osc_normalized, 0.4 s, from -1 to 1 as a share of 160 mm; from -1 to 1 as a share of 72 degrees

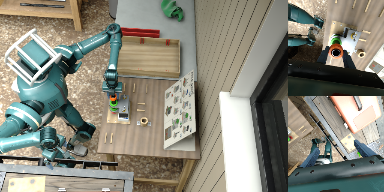R 342 -338 411, 0 0 -100, 0 -100 0, 110. L 359 187 185, 1 -1 -100, 94 34 1, 42. Base. Camera 895 -753 1871, -18 51 -84, 92 39 4

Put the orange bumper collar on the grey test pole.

[0.000, 0.000, 0.000, 0.000, 0.000, 0.000, -1.00, -0.001, -0.004, -0.222, 0.000, 0.000, 0.000, 0.44, 0.000, 0.000, 0.000]
